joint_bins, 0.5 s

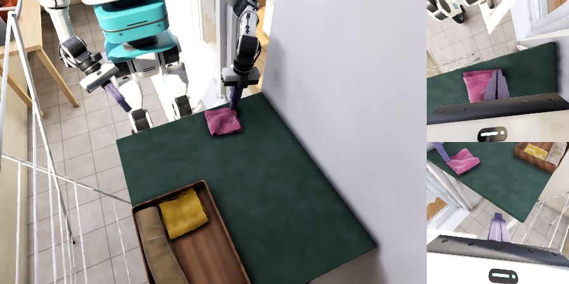R joints -6 11 -7 137 23 -91 -8, 413 -142 71, 54 35 -77, 49 -87 -5, 0. L joints 49 38 -46 82 64 -93 -159, 523 245 23, 1 -17 -99, 15 97 -17, 2. Torso joints 377. Base. Camera 1157 -74 784, -54 19 -82, 38 92 -3

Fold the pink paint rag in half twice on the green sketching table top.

128 128 128 128 128 128 128 0 131 124 123 126 122 125 132 3 128 128 128 128
